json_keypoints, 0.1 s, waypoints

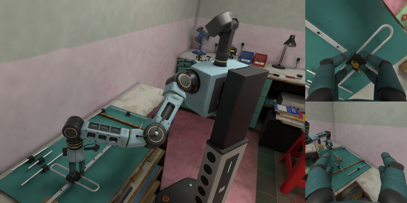R 385 -79 368, 19 98 -7, 98 -18 12, 112, tips 19 -66 131, 19 66 131, -19 66 131, -19 -66 131. L 96 707 103, 0 0 -100, -94 34 0, 18, tips 19 17 131, 19 -17 131, -19 -16 131, -19 17 131. Base. Camera -584 862 804, 71 -53 -47, -56 -83 9
{"right": {"points": [362.6, -196.3, 377.1, 320.8, -67.0, 360.8, 449.4, -90.5, 376.2], "thumb": [18.6, -65.8, 131.2], "index": [18.6, 65.7, 131.2], "middle": [-18.6, 65.7, 131.2], "ring": [-18.6, -65.7, 131.2]}, "left": {"points": [96.2, 707.5, 223.2, 78.3, 713.6, 103.2, 114.1, 700.6, 103.2], "thumb": [18.6, 17.1, 130.8], "index": [18.6, -17.3, 131.3], "middle": [-18.6, -16.5, 131.2], "ring": [-18.6, 17.1, 130.8]}, "base": [0.0, 0.0, 0.000]}

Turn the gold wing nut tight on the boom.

{"right": {"points": [362.7, -196.0, 376.8, 320.9, -66.7, 360.6, 449.5, -90.2, 376.1]}, "left": {"points": [87.1, 716.2, 220.9, 77.2, 732.2, 100.9, 96.1, 699.6, 100.9], "middle": [-18.6, -16.4, 131.0], "ring": [-18.6, 16.0, 131.1]}, "base": [-0.1, 0.0, 0.000]}
